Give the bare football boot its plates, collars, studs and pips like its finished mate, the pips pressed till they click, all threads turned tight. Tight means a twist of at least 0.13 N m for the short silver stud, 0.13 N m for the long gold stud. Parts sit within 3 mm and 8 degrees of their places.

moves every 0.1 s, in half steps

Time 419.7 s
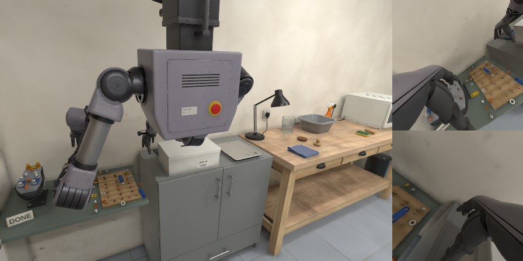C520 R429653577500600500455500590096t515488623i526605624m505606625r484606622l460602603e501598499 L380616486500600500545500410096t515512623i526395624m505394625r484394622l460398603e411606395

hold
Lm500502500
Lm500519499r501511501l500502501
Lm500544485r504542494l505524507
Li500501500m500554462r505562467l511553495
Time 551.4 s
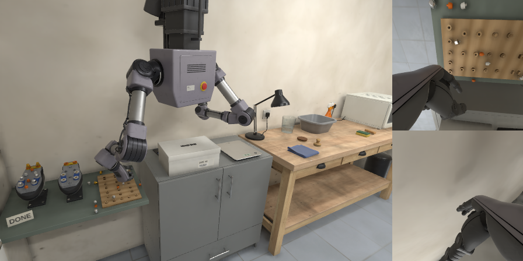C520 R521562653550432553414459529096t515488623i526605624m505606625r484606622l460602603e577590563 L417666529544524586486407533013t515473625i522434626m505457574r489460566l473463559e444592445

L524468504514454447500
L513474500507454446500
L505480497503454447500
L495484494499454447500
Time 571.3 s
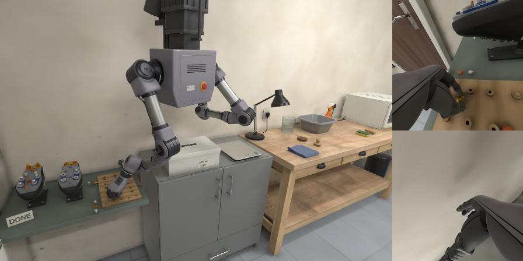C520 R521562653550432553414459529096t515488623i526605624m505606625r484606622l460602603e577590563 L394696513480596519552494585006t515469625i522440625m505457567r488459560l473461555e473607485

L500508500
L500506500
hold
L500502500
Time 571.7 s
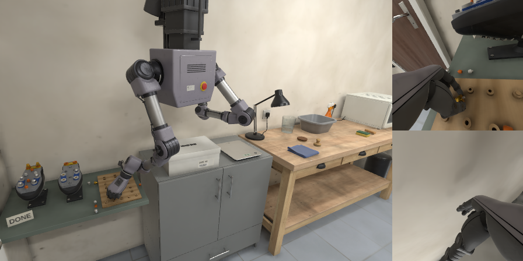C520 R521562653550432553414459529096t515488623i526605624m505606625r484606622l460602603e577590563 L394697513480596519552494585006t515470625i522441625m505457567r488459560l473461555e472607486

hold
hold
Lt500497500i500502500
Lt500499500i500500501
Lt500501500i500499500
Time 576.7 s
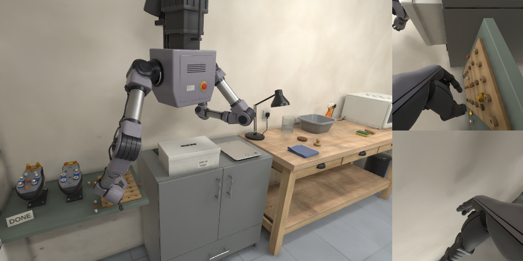C520 R521562653550432553414459529096t515488623i526605624m505606625r484606622l460602603e577590563 L396685512432554550451518415015t515474625i522433626m505457574r489460566l473462559e440589442

hold
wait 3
L498520501500498500500t500499500i500501500
L495542504
L493550508
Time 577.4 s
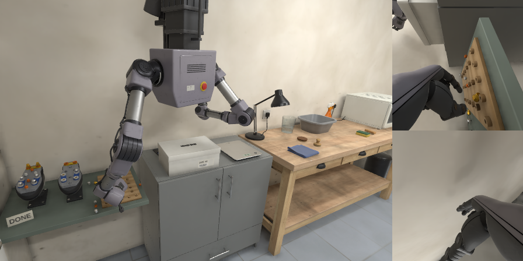C520 R521562653550432553414459529096t515488623i526605624m505606625r484606622l460602603e577590563 L395689512432554549452518414014t515474625i522434626m505457574r489460566l473462559e440592445

L491546509500498500500
L494534505500498500500
L497520504
L496512502
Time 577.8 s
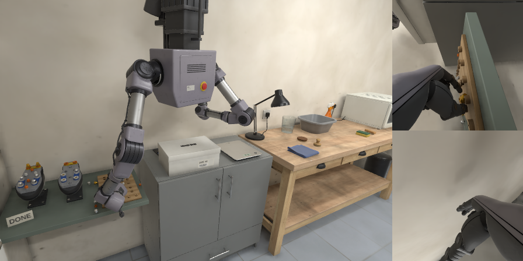C520 R521562653550432553414459529096t515488623i526605624m505606625r484606622l460602603e577590563 L394696514431554549453518414013t515473625i522434626m505457574r489460566l473462559e439598453

L496508500
L498504501
hold
hold
Lt501498500i500502500
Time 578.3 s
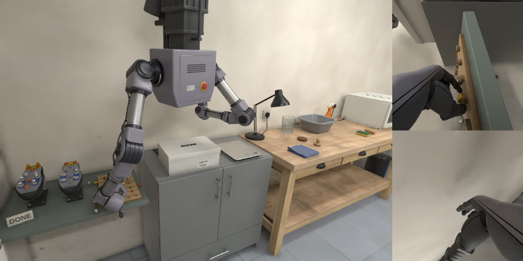C520 R521562653550432553414459529096t515488623i526605624m505606625r484606622l460602603e577590563 L394697514431554549453518414013t515473625i522434626m505457574r489460566l473462559e439599453

Lt500495500i499505500
Lt500494500i499505500
Lt500495500i499506500
Lt500499500
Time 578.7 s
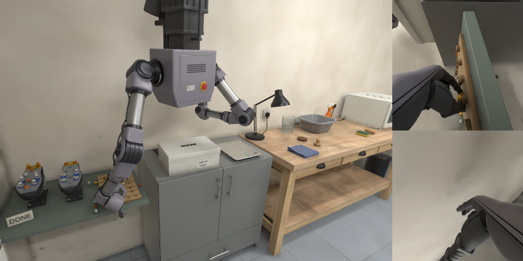C520 R521562653550432553414459529096t515488623i526605624m505606625r484606622l460602603e577590563 L394697514431554549453518414007t515469625i522439626m505457574r489460566l473462559e439599453

Lt501496498i500505498
Lt501494498i500505498m500500497r500500497l500500498
Lt501491498i499506498
Lt501492499m500500497r500500497l500500497
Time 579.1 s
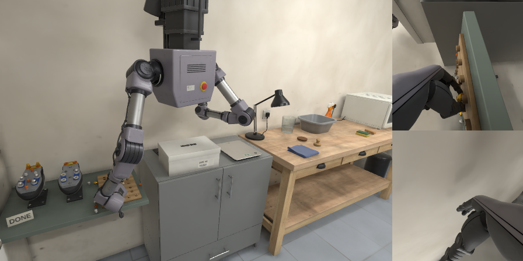C520 R521562653550432553414459529096t515488623i526605624m505606625r484606622l460602603e577590563 L394697514431554549453518414005t514468624i522439626m505457571r489460563l473462557e439599454

Lt501493499i499507498m500500497r500500497
Lm500500497r500499498l500499498
Lm500500497r500499498
L500498500l500499499
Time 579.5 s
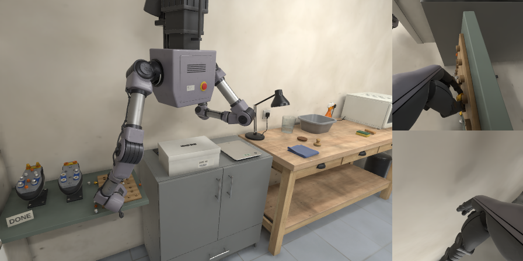C520 R521562653550432553414459529096t515488623i526605624m505606625r484606622l460602603e577590563 L394697514431554549453518414005t514468625i522439626m505457568r489459560l473462555e439599453

L502494499l500499499
L505488496
L505482496
L494466505497508508500
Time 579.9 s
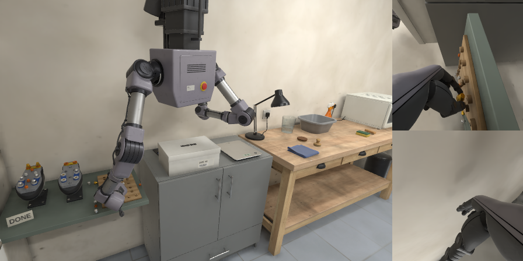C520 R521562653550432553414459529096t515488623i526605624m505606625r484606622l460602603e577590563 L394694514431554549452517414005t514468625i522439626m505457567r488459560l473461554e440597451

L482448518495516518500
L475424532494528529500
L481408543492536539500
L487402551491542546500
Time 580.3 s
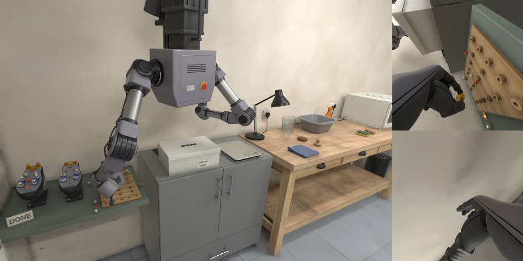C520 R521562653550432553414459529096t515488623i526605624m505606625r484606622l460602603e577590563 L390677521432541561432499426005t514468625i522440626m505457567r488459560l473461554e436589442

L494408552493542550500
L495418549493542554500
L494430543494542556500
L493442537495540554500
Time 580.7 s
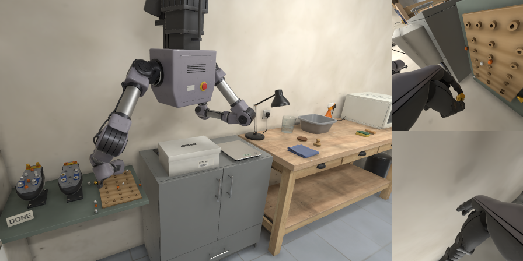C520 R521562653550432553414459529096t515488623i526605624m505606625r484606622l460602603e577590563 L389659532443519580420465451005t514468625i522440626m505457567r488459560l472461554e429580436

L489450532496536555500
L484456527496534557500
L479462526495534560500
L473470522495532558500
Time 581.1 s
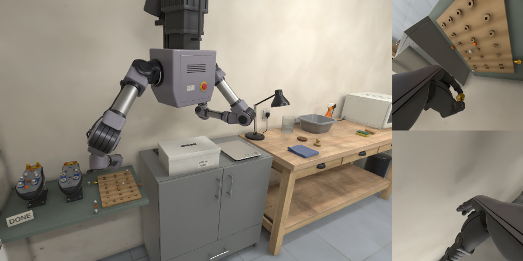C520 R521562653550432553414459529096t515488623i526605624m505606625r484606622l460602603e577590563 L386650538461501592433431473005t514468625i522440626m505457567r488459560l472461554e423577435

L469474519493532559500
L463478516493530559500t502493498m500499499r500499499l500500499
L458482514492528562500
L454486511491526560500
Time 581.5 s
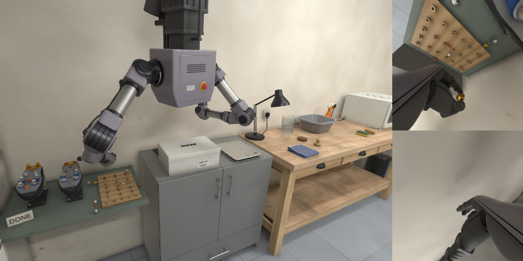C520 R521562653550432553414459529096t515488623i526605624m505606625r484606622l460602603e577590563 L379645542484495599465407490005t514467624i522439626m505456566r488458559l472461553e419577436

L451488508490528562500
L443490505487526562500
L441494502487524560500
L437496499485524561500
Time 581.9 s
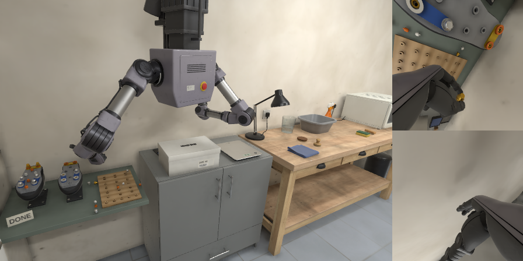C520 R521562653550432553414459529096t515488623i526605624m505606625r484606622l460602603e577590563 L368643543506502600509400501005t514467624i522439626m505456566r488458559l472461553e415578438

L432498497483522561500
L426500493481520562500
L422502491478520561500
L423504488475518559500
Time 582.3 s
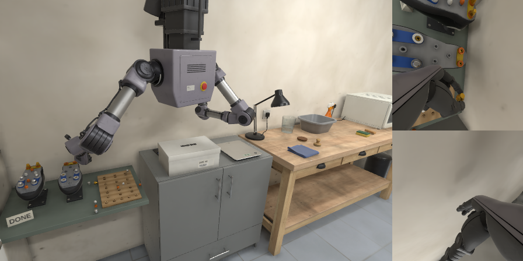C520 R521562653550432553414459529096t515488623i526605624m505606625r484606622l460602603e577590563 L352644541517522596553416510005t514467624i522439626m505456566r488458559l472461553e413582442

L422504486473516560500
L421508483472516558500
L418512482470516557500
L418518482465516557500
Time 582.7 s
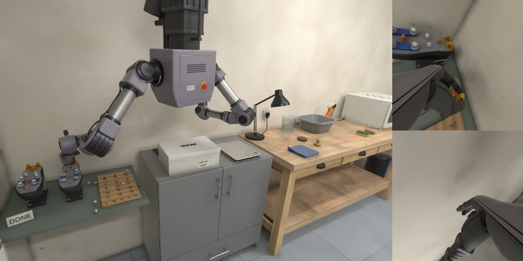C520 R521562653550432553414459529096t515488623i526605624m505606625r484606622l460602603e577590563 L334647537514550586585449516005t514467624i522439626m505456566r488458559l472461553e412588448

L425522483466516554500
L444524489472512544500
L460524495480508532500
L478522500487506519500t503494499i499508498
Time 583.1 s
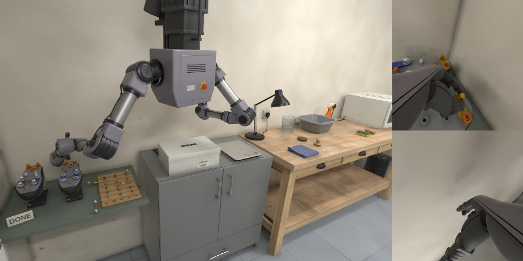C520 R521562653550432553414459529096t515488623i526605624m505606625r484606622l460602603e577590563 L323652535505568574597478514005t514467624i522439626m505456566r488458559l472461553e412595458

L487516502491504513500
L494510501
L498504501499500503500
hold
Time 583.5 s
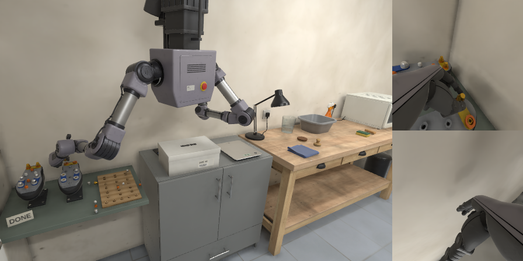C520 R521562653550432553414459529096t515488623i526605624m505606625r484606622l460602603e577590563 L322654535503570571598484513006t516469625i522440626m505456566r488458559l472461553e413597461

hold
hold
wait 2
L498508501507500497500
L498516501513500494500t500493498
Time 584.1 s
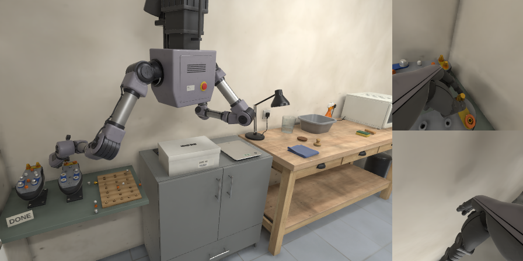C520 R521562653550432553414459529096t515488623i526605624m505606625r484606622l460602603e577590563 L322655535504567574598481512006t516469625i522440626m505456566r488458559l472461553e412597461

L498514501509500496500
L500510500
L500508500
L500508500
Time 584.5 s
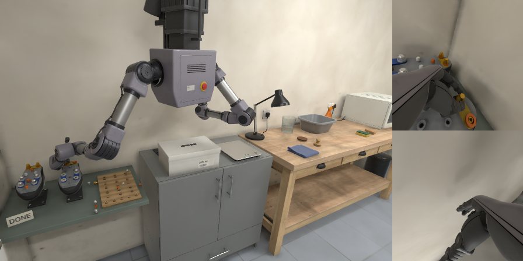C520 R521562653550432553414459529096t515488623i526605624m505606625r484606622l460602603e577590563 L322657535504565576597480512005t514468625i522440626m505456566r488458559l472461553e412598462

L500506500
L500504500
L499502498
Lt502495499i499506498m500500501l500500501
L500502500r500501501
hold
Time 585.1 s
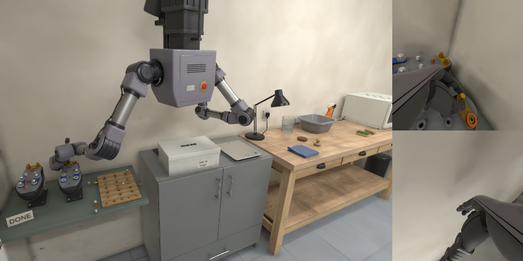C520 R521562653550432553414459529096t515488623i526605624m505606625r484606622l460602603e577590563 L322658535504565575597480512006t515469625i522440626m505456567r488459560l473461554e412598462

Lm500501501l500501501
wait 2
Lt501497499i500503499
Lt499500500i500501500m500499499l500499500
Lt500501500i500499500
hold
Lt500501500i500499500
L500500500t500501500i500499500
Lt500505500i500495500m500501501
Li501493499m500501504r500501503l500501502
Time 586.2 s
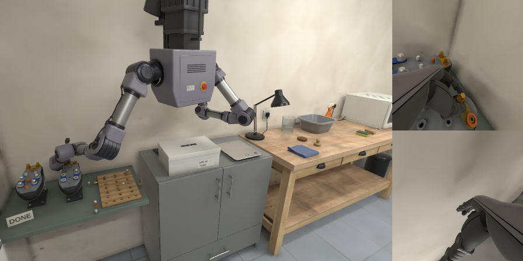C520 R521562653550432553414459529096t515488623i526605624m505606625r484606622l460602603e577590563 L322658535504566575597480512012t515473625i522436626m505456568r488459560l473461555e412598463

Lt500502499i500496499m500501505r500501505l500501503
Lm500500505l500501504
Lt500499500i500501500r500500503
L500498500m500500502
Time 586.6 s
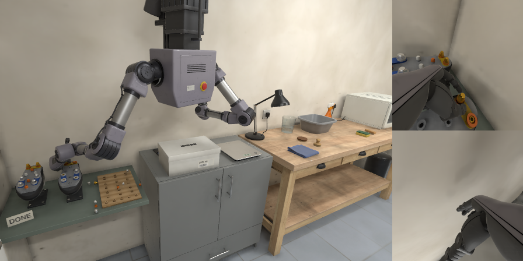C520 R521562653550432553414459529096t515488623i526605624m505606625r484606622l460602603e577590563 L322658535504565575597480512014t515474624i522433625m505457573r489460565l473462559e412598463

L499494498t500499500r500500501
L500490496
L504478498494504501500
L511462504483508506500
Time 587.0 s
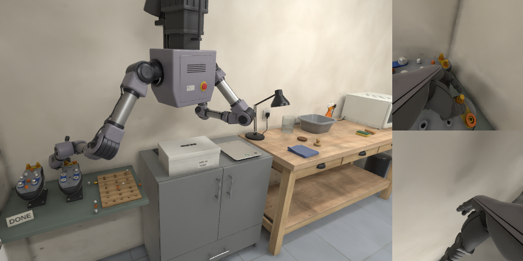C520 R521562653550432553414459529096t515488623i526605624m505606625r484606622l460602603e577590563 L322655535505568573598481511013t515473624i522434625m505457574r489460566l473462559e412597461

L525458515470514512500
L542464528456522519500
L551478537447528523500
L554490543443528525500
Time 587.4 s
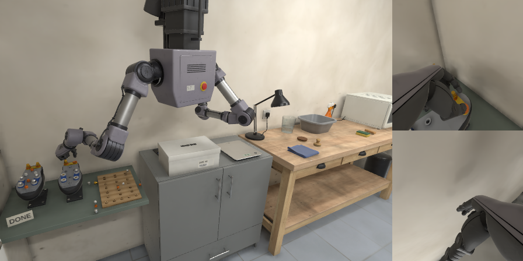C520 R521562653550432553414459529096t515488623i526605624m505606625r484606622l460602603e577590563 L331649539503589546600497498013t515473624i522434625m505457574r489460566l473462559e416600462

L554504543443528525500
L557518544443528525500
L553534541443528525500
L549550541443528525500
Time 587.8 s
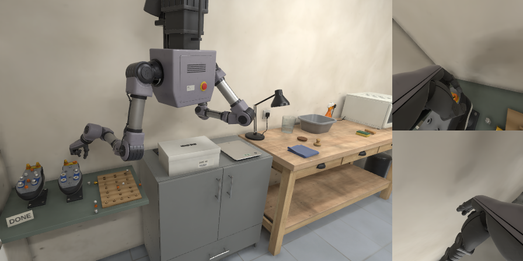C520 R521562653550432553414459529096t515488623i526605624m505606625r484606622l460602603e577590563 L340653546493599511597509479013t515473624i522434625m505457574r489460566l473462559e432612484

L541570536443528525500
L533590531445526524500
L521606521450524522500
L506614513459520517500
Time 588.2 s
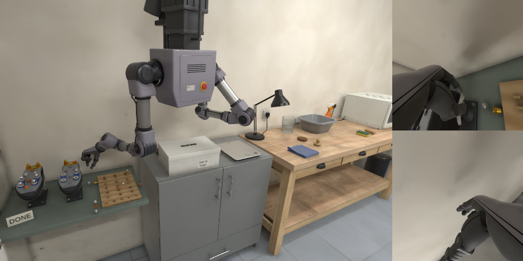C520 R521562653550432553414459529096t515488623i526605624m505606625r484606622l460602603e577590563 L347674551473592471588512454013t515473624i522434625m505457574r489460566l473462559e443615503

L495606503472516511500
L488582494486510507500
L486558489494504505500
L489536490
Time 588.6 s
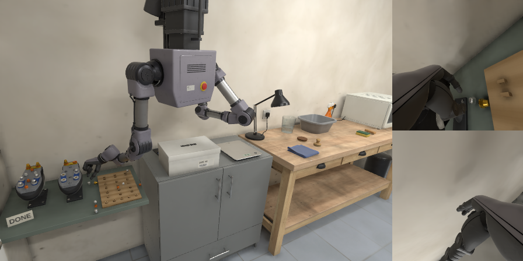C520 R521562653550432553414459529096t515488623i526605624m505606625r484606622l460602603e577590563 L345689550466587463584511447013t515473624i522434625m505457574r489460566l473462559e437614507

L493522495500500500500
hold
hold
hold
hold
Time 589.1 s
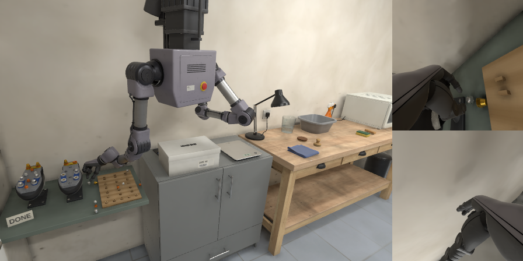C520 R521562653550432553414459529096t515488623i526605624m505606625r484606622l460602603e577590563 L344692550466587463584511447013t515473624i522434625m505457574r489460566l473462559e435614508

hold
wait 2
L497510499
L495518498
L495522498500502500500
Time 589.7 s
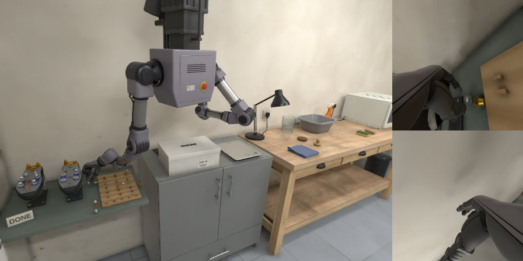C520 R521562653550432553414459529096t515488623i526605624m505606625r484606622l460602603e577590563 L344694550466587463584511447013t515473624i522434625m505457574r489460566l473462559e433614508

L496520497
L497518499
L497514499
L499512498
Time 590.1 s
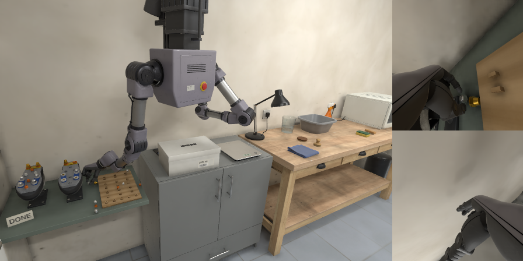C520 R521562653550432553414459529096t515488623i526605624m505606625r484606622l460602603e577590563 L343697549466587463584510447013t515473624i522434625m505457574r489460566l473462559e431614509

L499508498
hold
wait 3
Lt500497500i500503500
Lt500496500i500504500
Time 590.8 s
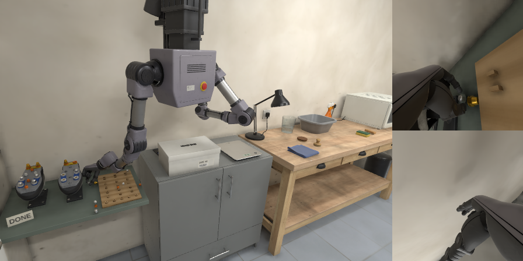C520 R521562653550432553414459529096t515488623i526605624m505606625r484606622l460602603e577590563 L343698549466587463584510447012t515472624i522435625m505457574r489460566l473462559e430614509

Lt500496500i500504500
Lt500496500i500504500
Lt500496500i500504500
Lt500496500i500505500
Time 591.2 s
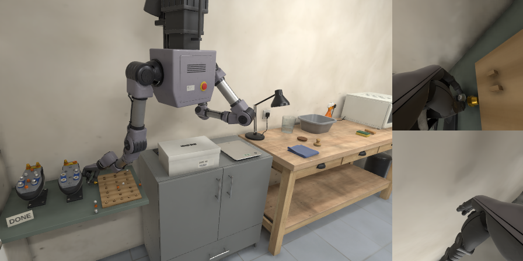C520 R521562653550432553414459529096t515488623i526605624m505606625r484606622l460602603e577590563 L343698549466587463584510447005t515468624i522439626m505457574r489460566l473462559e430614509

Lt500499499i500502499
Lt501495498i500506497m500500499r500500499l500500499
Lt501490497i499509496m500500497r500500497l500500497
Lt501489497i499510497
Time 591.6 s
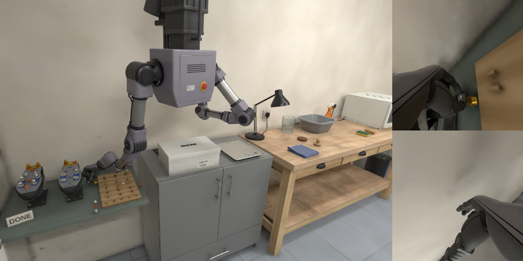C520 R521562653550432553414459529096t515488623i526605624m505606625r484606622l460602603e577590563 L343698549466587463584510447003t515467624i522441625m505457573r489460564l473462558e430614509

Lm500500497r500500497l500500498
Lt502490497m500500497r500500497l500500498
Lt503490497m500500497l500500498
Lm500500497r500500497l500500498
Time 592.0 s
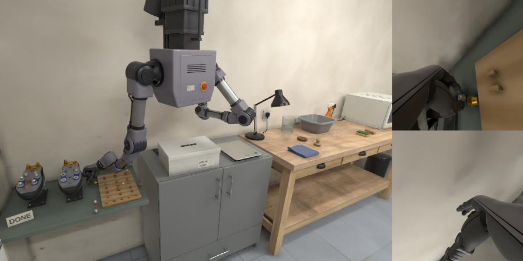C520 R521562653550432553414459529096t515488623i526605624m505606625r484606622l460602603e577590563 L343698549466587463584510447002t514466624i522441625m505457569r489460561l473462555e430614509

hold
Li499510496m500500497r500499497l500499498
L500496500
L501490502m500500497l500499498
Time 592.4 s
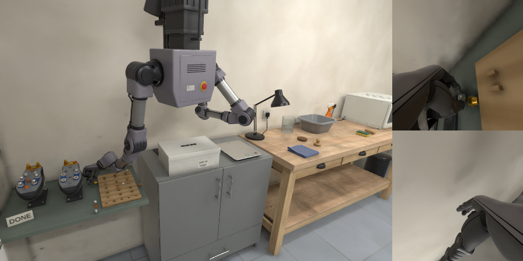C520 R521562653550432553414459529096t515488623i526605624m505606625r484606622l460602603e577590563 L343698549466587463584511447002t514466624i522441625m505457565r488459557l473461553e430614509

L503486501m500499498r500499499
L507474501
L512454501500498504500
L518430496501494506500m500499499r500499499l500499499
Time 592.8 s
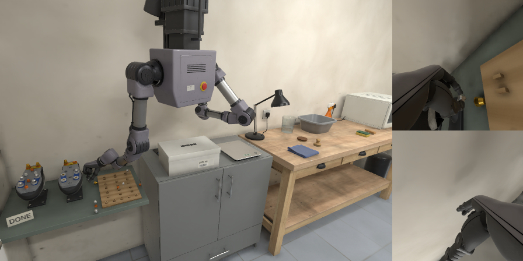C520 R521562653550432553414459529096t515488623i526605624m505606625r484606622l460602603e577590563 L344692549465586464584512447003t514466624i522441625m505456563r488458556l472461551e435614507

L523408482501490506500
L521394465499488503500
L520392450500484500500
L514398438500480496500
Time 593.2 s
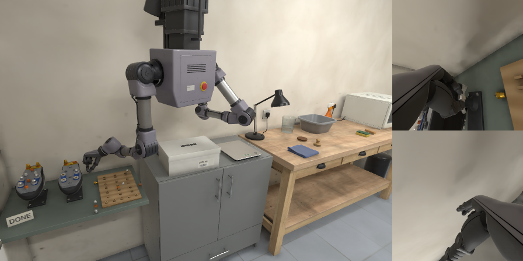C520 R521562653550432553414459529096t515488623i526605624m505606625r484606622l460602603e577590563 L349671543466586462588514455003t514466624i522441625m505455562r488457556l472460551e447614500

L507406428501476493500
L494412419500470491500
L479426410497462490500
L458444407497454495500
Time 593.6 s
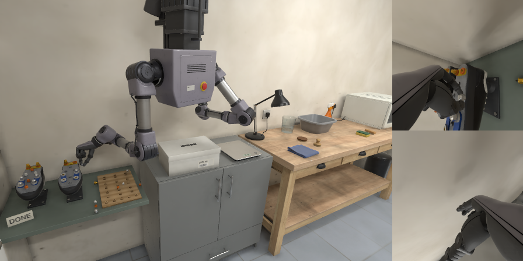C520 R521562653550432553413459529096t515488623i526605624m505606625r484606622l460602603e577590563 L349653526481588457596508474003t514466624i522441625m505455562r488457556l472460551e444613489

L436462409496448502500
L431482422495450507500
L440500440493460508500
L461514461495474507500
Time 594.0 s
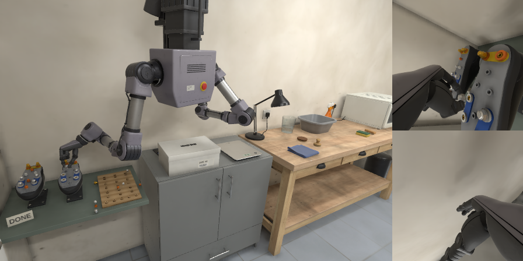C520 R521562653550432553413459529096t515488623i526605624m505606625r484606622l460602603e577590563 L337649510494587451599511506003t514466624i522441625m505455562r488457556l472460551e428611484

L482520480
L492516493499496503500
L496508497
hold
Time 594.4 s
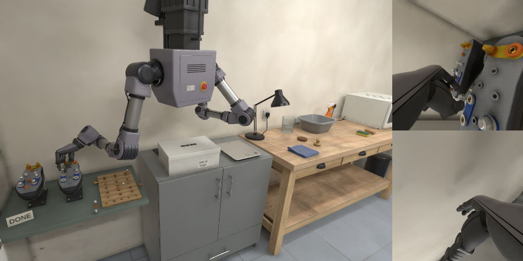C520 R521562653550432553414459529096t515488623i526605624m505606625r484606622l460602603e577590563 L334652507495586449598513512003t514466624i522441625m505455562r488457556l472460551e425611484

hold
hold
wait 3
L500506500503500501500
L500512500504500503500
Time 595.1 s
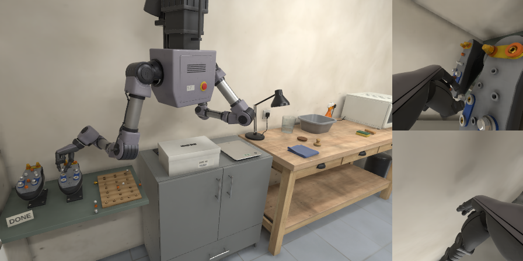C520 R521562653550432553414459529096t515488623i526605624m505606625r484606622l460602603e577590563 L334652507494586450598513512003t514466624i522441625m505455562r488457556l472460551e426611484

L501514497504500503500
L500510500
L500506500t504490497
L498506501
